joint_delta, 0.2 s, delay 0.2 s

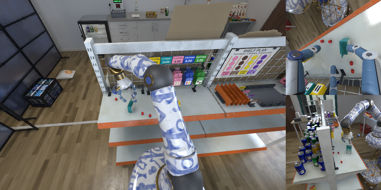R joints -9 44 29 70 -26 95 9, 506 160 136, -26 -32 -91, 82 42 -38, 76, tips 0 -46 147, 40 23 147, -40 23 147. Torso joints 558. Base. Camera 20 143 682, 68 -8 -73, -11 -99 0

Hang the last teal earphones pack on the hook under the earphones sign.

R443596474363522578576499t500500500i500500500m500500500 B500500500
